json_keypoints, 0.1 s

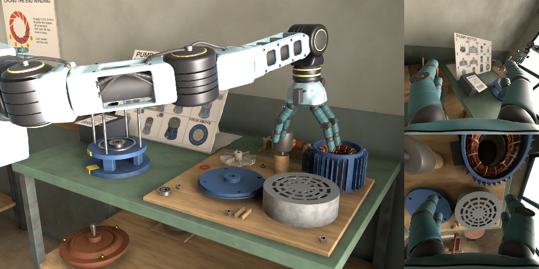R 555 -523 145, 0 -5 -100, 5 -100 5, 112, tips 19 -66 131, 19 66 131, -19 66 131, -19 -66 131. L 412 365 264, 80 -60 -7, -55 -77 31, 112, tips 19 66 131, 19 -66 131, -19 -66 131, -19 66 131. Base. Camera -320 -923 472, 74 59 -32, 62 -78 -1
{"right": {"points": [554.1, -516.5, 265.2, 551.6, -457.3, 141.8, 557.6, -588.7, 148.9], "thumb": [18.5, -66.2, 131.0], "index": [18.6, 65.8, 130.7], "middle": [-18.6, 66.2, 130.8], "ring": [-18.6, -66.2, 131.0]}, "left": {"points": [316.8, 437.1, 272.4, 375.9, 314.2, 284.5, 448.8, 415.8, 243.1], "thumb": [18.6, 66.1, 131.0], "index": [18.6, -66.2, 131.0], "middle": [-18.6, -66.2, 131.0], "ring": [-18.6, 66.2, 131.0]}, "base": [0.0, 0.0, 0.000]}

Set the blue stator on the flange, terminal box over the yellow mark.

{"right": {"points": [553.9, -516.9, 265.2, 551.4, -457.8, 141.7, 557.5, -589.1, 149.0], "thumb": [18.6, -65.7, 131.6], "index": [18.6, 65.6, 130.6], "middle": [-18.6, 65.9, 130.6], "ring": [-18.6, -65.6, 130.6]}, "left": {"points": [316.0, 437.1, 272.6, 375.1, 314.2, 284.8, 448.1, 415.8, 243.5]}, "base": [1.1, -4.5, 0.005]}
